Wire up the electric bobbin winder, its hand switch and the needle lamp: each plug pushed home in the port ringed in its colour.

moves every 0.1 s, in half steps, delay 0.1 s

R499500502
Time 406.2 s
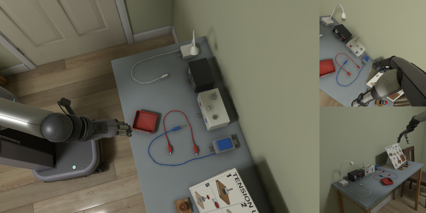C571 R456693297500600500599500517081t513490603i518589604m503590605r489590602e361639307

B502499504
B507497514
B515494527
B522491541
B529489553
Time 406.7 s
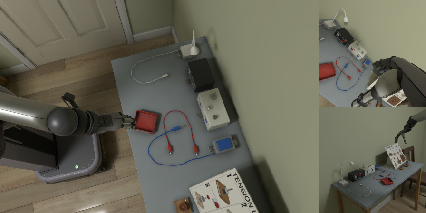C571 R460692303501600500598499522081t513490603i518589604m503590605r489590602e365639307

B534488563
B538487569
B540486574
B541486576
B541486575
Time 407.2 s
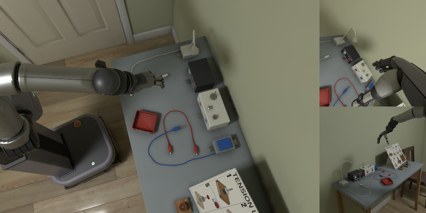C571 R483693336500600500589500545081t513490603i518589604m503590605r489590602e387639316

B539486571
B535487565
B530489556
B524491545
B517494533
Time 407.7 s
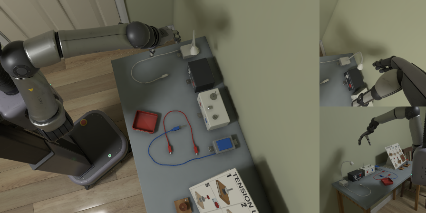C571 R496693375500600500575500567081t513490603i518589604m503590605r489590602e411639333

B510496519
hold
R495496497
hold
hold
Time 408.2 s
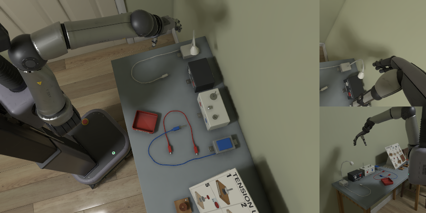C571 R497693379500600500572500569081t513490603i518589604m503590605r489590602e413639335

hold
hold
Rm500497500
Ri498500500m500480498r500487501
Ri496500500m501457483r500463494
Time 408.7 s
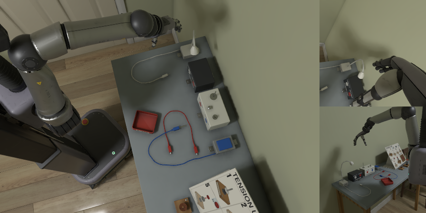C571 R497693380500600500572500569081t513490603i518589604m503587605r489589602e413639335

Ri496500500m502454463r502448471
Ri497500500m501472464r502460456
Rm501490478r502484464
Rr501497484
Rm500499495r500499494
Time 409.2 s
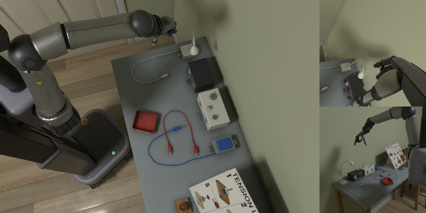C571 R497693380500600500572500569061t513489603i513589604m505537566r492534559e413639335

Rr500500496
R498500503
R499508518506504501500
R499520538514508503500
R498534561523516508500e521504507
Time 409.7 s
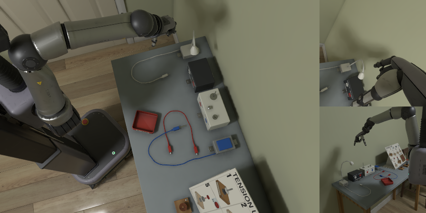C571 R497693381500600502573499568061t513489603i513589604m505537562r492534555e413639335

R496548585533524511500e529506509
R493560604541532516500e537508512
R485572617549540523500e544512515
R476580624557550529500e552516518
R467586621561562539500e556520518
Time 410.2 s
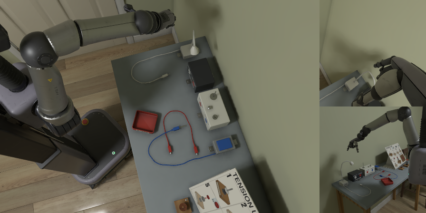C571 R495706403491594532587492548061t513489603i513589604m505537562r492534555e421641339

R458590612562572544500
R449592595561582550500
R450596568556590552500
R470600529544596545500e572538519
R498606483526598531500e573544520
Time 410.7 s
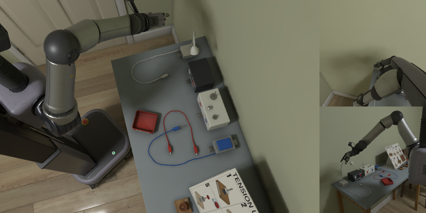C571 R487725423495570572599514493061t513489603i513589604m505537562r492534555e434647343

R520610444508598518500e572552522
R523610414494596510500e571556521
R515606396483592506500e567558519
R502596386476584502500e562558516
R489582384471576502500e554556514
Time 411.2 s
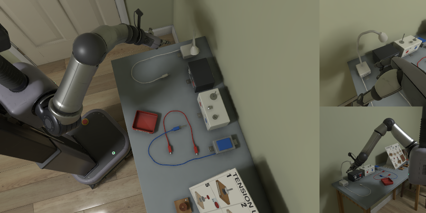C571 R491745409531570564576523439061t513489603i513589604m505537562r492534555e445655346

R479566390468566500500e547552510
R474550399468558500500e539548508
R473538414470546500500e533542507
R474526431475536500500e526534503
R478516449480526498500e519526504
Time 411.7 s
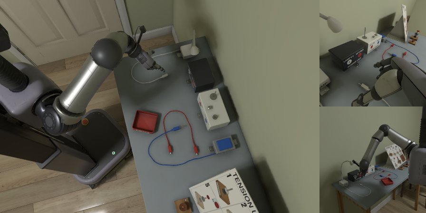C571 R488758386552581528540506409061t513489603i513589604m505537562r492534555e456667348

R485508469487516499500e512518502
R491502483
hold
hold
hold
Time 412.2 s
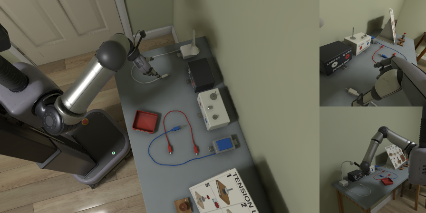C571 R486759382554582519534500406061t513489603i513589604m505537562r492534555e458669348

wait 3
R497498501
hold
hold
R501532503t500505501i500496501
R504568505501498498500t500512501i500489501
R508598507501496498500t500513501i500486501
R510602508t500512500i500487500
R504574505500496500500t500512500i500488500
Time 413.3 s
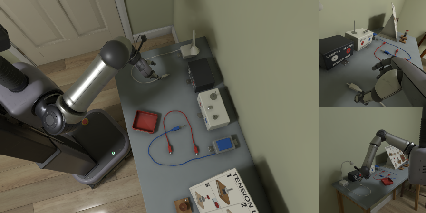C571 R487770383554582520535500406042t513502605i513576605m505537562r492534555e459675352

R501542503t500513500i500488500
Rt500512500i500488500
Rt500509500i500495500
Rt500501500i500496500
R498498499t500502500
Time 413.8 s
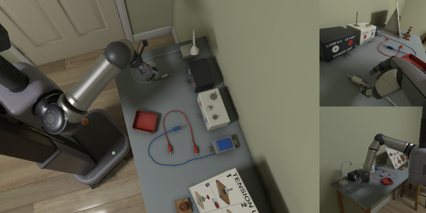C571 R487777383554582521536500407018t513518605i513561605m505537562r492534555e459682355

Rt500505499i500493499
R507504499t500503500i500497500
R524518502t500502500i500498500
R534530505t500506499i500495499m500500499r500500499
R534534505t500502500i500499500m501500500r500499500
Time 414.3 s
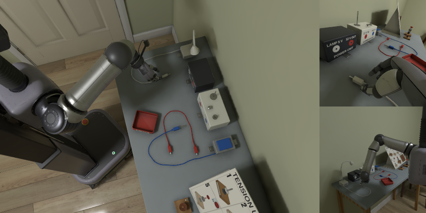C571 R490780383553582521536500407011t513522604i513555605m505537562r492534555e460684356

R525532505t500505499i500495499m500500499r500500499
R514528503t500498501i500503501m500500501r500500501
R508520502
hold
R500504500t500499500
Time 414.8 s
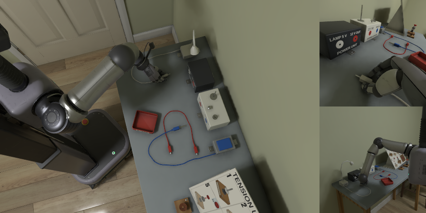C571 R494785384553582521536500407011t513523605i513556606m505536562r492534556e461689356

hold
Rt500506500i500494500
hold
Rt499506500i500494500
Rt499506500i500493500
Rt499506500i501494500
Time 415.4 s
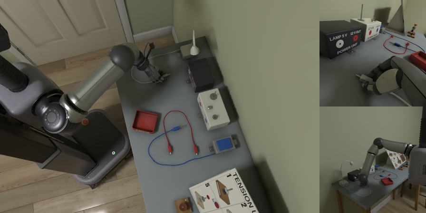C571 R494785384554582521536500407005t514527605i513551606m505537562r492534556e461689357

Rt499503499i500496499
Rt500507497i501493497m500500499r500500499
Rt500511495i502489495m500500497r500500497
Rt500511496i502490496
Rt500507498i501494498m500500497r500500497
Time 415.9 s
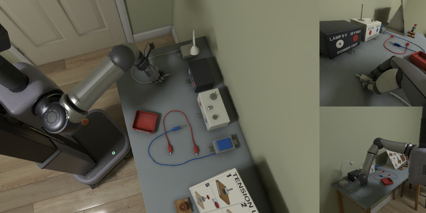C571 R494785384553582521536500407002t514528605i513548606m505537561r492534555e461689357

Rt499505499i500495499m500500497
Rr500500498
Rm500500498r500501498
Rt500506498i501495498
R498494499
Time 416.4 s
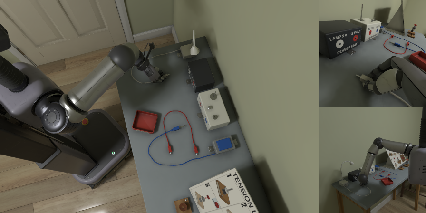C571 R494785384554582521536500407002t513528605i513549606m505537557r492535550e461689357

R500470500500510500500
R504444500500518500500
R527438497500522500500
R555448492500520500500
R578470488500514500500
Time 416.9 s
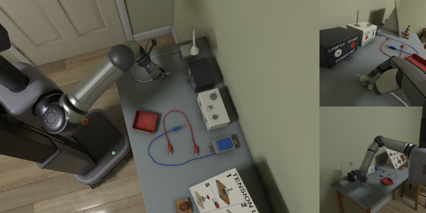C571 R496778384555582516528500404002t513528604i513549606m505537557r492535550e461686355

R585490488
R575502494500506500500
R559504501
R537502503500504500500
hold
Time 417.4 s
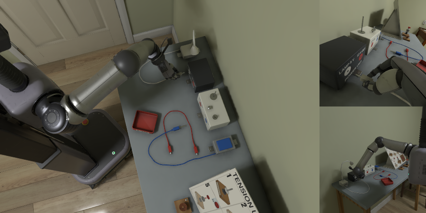C571 R511777382555582513522500402002t513528604i513549606m505537557r492535550e465688351

hold
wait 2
R503500504500498496500
R508502507501496494500
R512502507501496494500
R510500506
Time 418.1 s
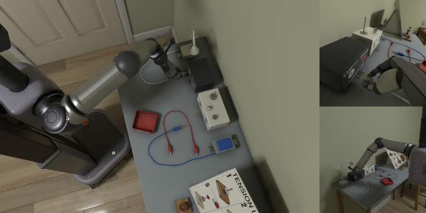C571 R514777383557581513522500403002t513528604i513549606m505537557r492535550e465690351

R510498503
R508498502
R508498502
R510498503
Rt502505499
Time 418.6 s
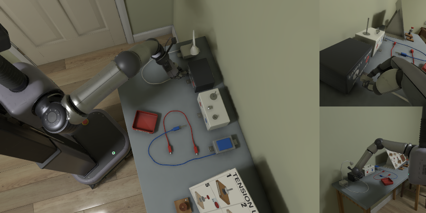C571 R516777383558581514523500403002t513529604i513549606m505537557r492535550e465691352

hold
Rt502506499i501493498
Rt502508498i501492498
Rm500500499r500501499
Rt502509497i502490497m500500498r500501498
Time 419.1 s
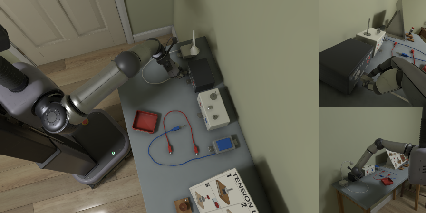C571 R517777384558581514523500403002t513529605i513549606m505537557r492535550e465692352

R502498501t503518493i503482492r500500499
R503498502t504528487i506472485
R505498503t505533482i507468480m500501499r500500499
R509498505501502498500i507468480m500501498
R512498507501506498500
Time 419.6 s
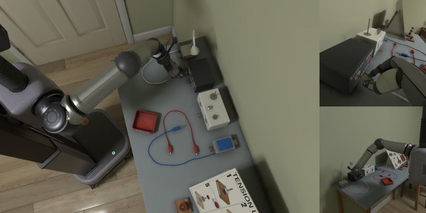C571 R517777384558581514523500403000t513530604i513548605m505538554r492535548e465692352

R515498511500512500500r500501499
R518498512500516500500
R516500511500518500500
R519500511501518498500
R523500513501518498500
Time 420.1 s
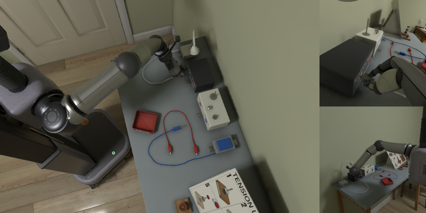C571 R519777385558581509515500401000t511531604i513549606m505538553r491536547e465695354

R521500512501514498500t509530484
hold
R516500509501504498500t509530484
hold
hold
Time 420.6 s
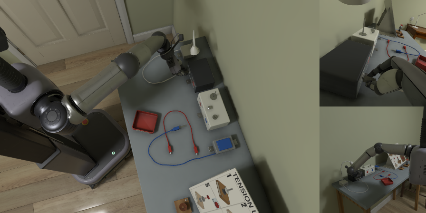C571 R520777385559581503506500400000t507533603i513550606m505538553r491536547e464700355

hold
hold
R512502507t512529483i508464477
R514504508t513530483i509463476
R517504507t513530482
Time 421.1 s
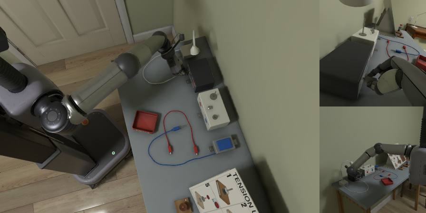C571 R520777385559581503505500400000t505534602i513550606m505538553r491536547e464700356

hold
R517502507t512530482
hold
hold
hold
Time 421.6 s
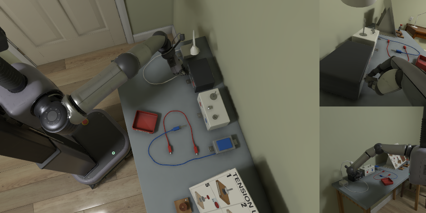C571 R521777385559581503505500400000t503536601i513551606m505538553r491536547e464701356

hold
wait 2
R509502505500492500500t514523489i507467482
R502502501500484500500t513518493i506473487
R498502499501478498500t512515495i504476490
R495504497501478498500t509511497i503483494
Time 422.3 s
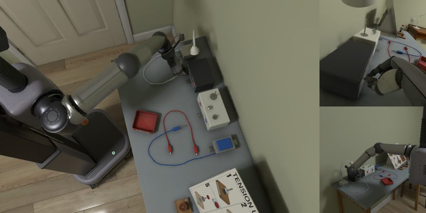C571 R521777385559581505509499400000t504534602i513551606m505538553r491536547e464699355

R497502498500484500500t502505498i501494498
Rt498501499i499501500
R500502500500496500500t498500499i499502500
Rt499499499i499503500
Rt499497499i499504499
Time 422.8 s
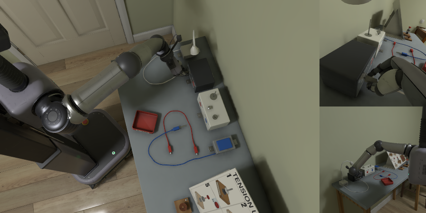C571 R520777385559580510518500402001t504532602i513553606m505538553r491536547e465695353

Rt504493501m500498503r500499504
Rt507493502i500501499m500499503
R496498500500498500500t507495502m500499506r500499504
R491498495499494502500t505498501m500500505r500499504
R486498488500488504500t503499501i500499500m500500503r500499504
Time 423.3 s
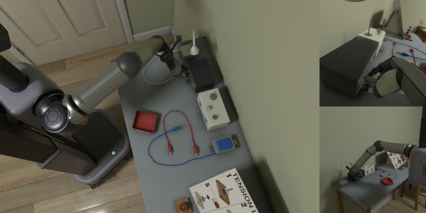C571 R520777385558581511519500402009t511524604i513556605m505536559r492535552e465695353

R486498488m500500502r500499503
Rm500500502
R495498497499496502500
R497498501m500500502
Rm500501501
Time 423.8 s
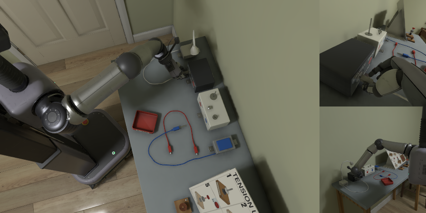C571 R519777384556582514524500403010t512524604i513555605m506536561r492534555e466692351

R497498501500500500500t500504500i500496500
Rt500505500
Rt500505500i500495500
Rt501500500i500495500
Rt500499500i500495500
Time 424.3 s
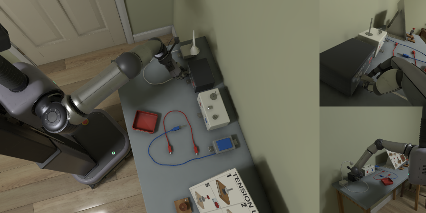C571 R519777384556582514524500403004t512527605i513551605m506537562r492534555e466692351

hold
Rt500507499i500497499
Rt501512497i501494497m500500498r500500498
Rt501513496i501492496m500500497
Ri502490496r500500498
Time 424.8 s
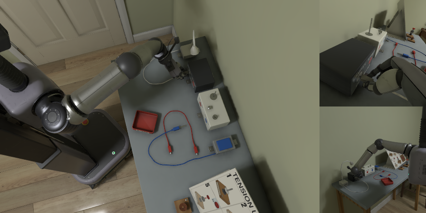C571 R519777384556582514524500403002t512529604i513549605m506537560r492534554e466692351

Rm500500497r500500498
Rr500500498
Rm500500497r500500498
hold
Ri501490497m500500498r500500498
Rm500500498r500500498
hold
R497498501t503520492i504481491r500501499
R498498503500504500500t505532483i507469481
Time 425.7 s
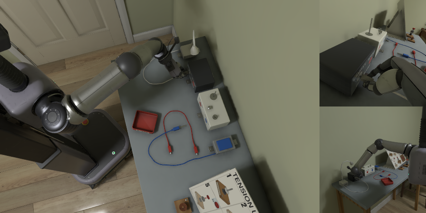C571 R519777384556582514524500403001t512529604i513548605m506537555r492534549e466692351

R502498505500506500500t507539476i509464474m500500499r500501499
R505498507500512500500r500501499
R509498509501514498500
R513498510501516498500i509464474m500501499r500501499
R515498511501516498500
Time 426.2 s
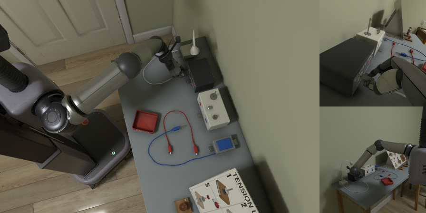C571 R519777384556582510519500402000t512531604i513548605m506537554r492536548e465694353

R517498510501516498500
R519498511500514500500t509535478i509462473
R522500510500512500500
R520500509t512532480i510460472
R518500508501504498500
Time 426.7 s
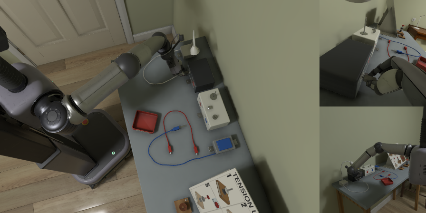C571 R520777385557582503507499400000t506535602i513551606m506538553r492536547e464700355

hold
Rt512532480i510460473
hold
hold
hold
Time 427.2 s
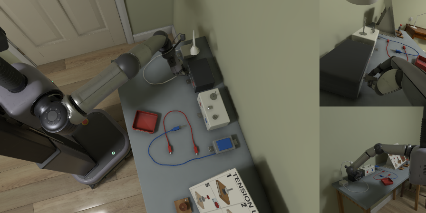C571 R521777385557582502505500400000t504536601i513552606m506538553r492536547e464701355

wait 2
R515502506t514532478i510458470
R515504506t515534477i511457468
R518504505
R519504506
Ri511456467
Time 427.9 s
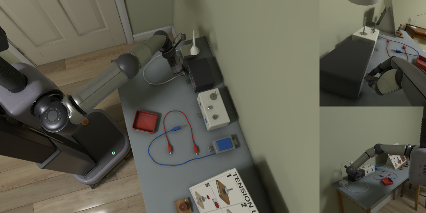C571 R521777386557582502505500400000t503537600i513553606m506538553r492536547e464701356

hold
hold
hold
R512502500501490498500t514527484i509459475
R504502497501482498500t513522488i507464480
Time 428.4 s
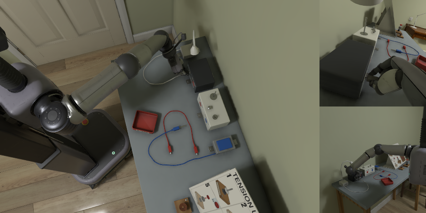C571 R521777386557582503505500400000t502538600i513553606m506538553r492536547e464702356

R498502495501478498500t513519491i507467484
R495504493501478498500t509514494i504475490
R496502495500484500500t502507498i501492498
R499502497500490500500t498503498i499503500
Rt498502498i499504500
